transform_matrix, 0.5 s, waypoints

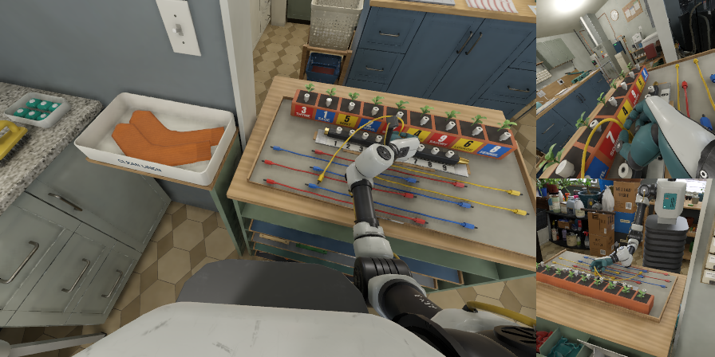R 611 -396 79, 90 -16 -42, -15 -99 4, 0, tips 20 37 106, 19 54 108, 6 43 65, -10 41 58, -22 41 52. Base. Head 3 57. Camera 66 2 632, 53 3 -85, 6 -100 0
matrix: 0.417 -0.154 0.896 0.611 -0.031 -0.987 -0.156 -0.396 0.908 0.037 -0.416 0.079; gripper: 0.000; thumb: 0.020 0.037 0.106; index: 0.019 0.054 0.108; middle: 0.006 0.043 0.065; ring: -0.010 0.041 0.058; little: -0.022 0.041 0.052
base: 0.000 0.000 0.000
head: 0.057 0.994

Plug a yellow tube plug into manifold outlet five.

matrix: 0.440 -0.157 0.884 0.608 -0.045 -0.987 -0.153 -0.394 0.897 0.028 -0.442 0.062; gripper: 0.001; thumb: 0.020 0.052 0.097; index: 0.022 0.039 0.098; middle: 0.006 0.043 0.064; ring: -0.010 0.042 0.056; little: -0.021 0.041 0.051
base: 0.000 -0.001 0.000
